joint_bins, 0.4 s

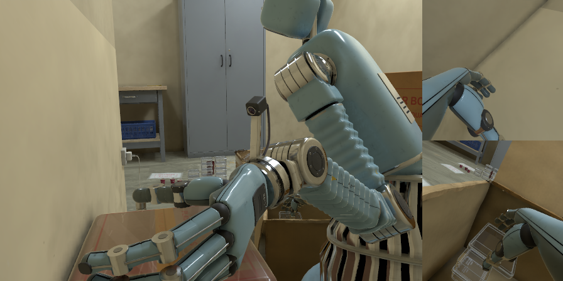R joints 0 22 1 97 -35 -37 99, 432 -402 213, 18 16 -97, 61 -79 -2, 95, tips 14 69 129, 27 182 113, 7 179 123, -13 175 117, -35 168 90. L joints -1 4 92 125 23 -43 106, 160 717 667, 85 52 -9, 53 -84 11, 108, tips 16 -23 126, 25 -155 127, 7 -155 127, -11 -156 122, -28 -156 103. Torso joints 10. Camera -71 910 795, 56 -81 -17, -82 -57 -3

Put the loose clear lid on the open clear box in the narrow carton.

141 126 131 106 123 138 132 188 128 128 128 128 128 128 128 128 128 128 128 128 128 128 128 128 128 128 128 128 128 128 255 128 128 128 128 128 128 128 128 128 128 128 128 128 128 128 128
